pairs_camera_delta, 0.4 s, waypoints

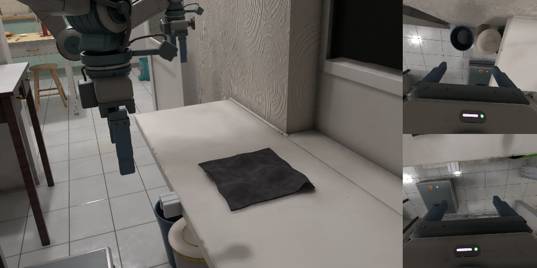R -124 24 564, 6 92 39, 32 35 -88, 110. L -79 -272 1266, 6 92 39, 32 35 -88, 110. Camera 1185, -6 -92 -39

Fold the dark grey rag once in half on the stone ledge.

R: position x=+6 y=-1 z=+10 rotation rx=-0.5 ry=-1.3 rz=-0.7 grip=-10
